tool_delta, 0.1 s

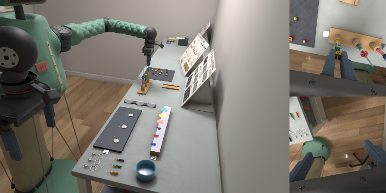R -244 335 387, 0 100 0, -23 0 -97, 110. L 49 512 1401, 0 100 0, -25 0 -97, 12. Base. Camera 1526, 2 48 87, 100 -4 0

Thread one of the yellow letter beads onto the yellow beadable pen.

R500500500 L501499505500500500496 B500500500
